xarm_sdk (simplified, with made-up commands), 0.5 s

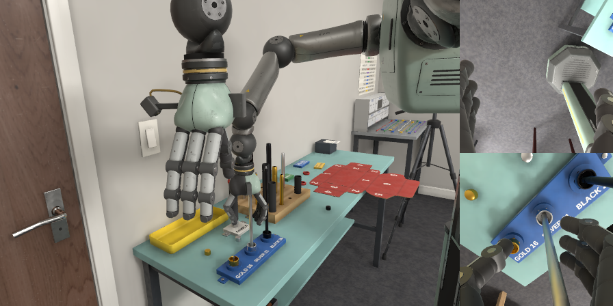R 480 5 98, 0 -1 -100, -87 -50 1, 51, tips 0 -36 145, 23 34 147, 0 34 147, -23 34 147. L 405 420 368, 1 0 -100, 0 -100 0, 126, tips 0 76 145, 23 -74 147, 0 -74 147, -23 -74 147. Base. Camera 241 795 524, 32 -91 -26, -95 -32 -4
right.set_servo_cartesian([480.0, 4.7, 97.9, 179.5, -0.5, -60.1])
right.set_gripper_position(347)
right.move_thumb(0.0, -35.6, 145.1)
right.move_index(23.0, 34.4, 146.8)
right.move_middle(0.0, 33.5, 146.7)
right.move_ring(-23.0, 34.4, 146.8)
left.set_servo_cartesian([404.7, 419.9, 367.9, -179.9, -0.4, 0.0])
left.set_gripper_position(850)
left.move_thumb(0.0, 75.7, 144.9)
left.move_index(23.0, -74.1, 146.5)
left.move_middle(0.0, -74.1, 146.5)
left.move_ring(-23.0, -74.1, 146.5)
base.move(0.0, 0.0, 0.0)

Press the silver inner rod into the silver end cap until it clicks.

right.set_servo_cartesian([479.4, 3.6, 89.0, 179.5, -0.5, -60.1])
right.set_gripper_position(339)
right.move_thumb(0.0, -35.1, 145.1)
right.move_index(23.0, 34.0, 146.7)
right.move_middle(0.0, 33.3, 146.7)
right.move_ring(-23.0, 34.0, 146.7)
left.set_servo_cartesian([406.6, 420.2, 367.3, -179.8, -0.2, 0.0])
base.move(0.0, 0.1, 0.0)
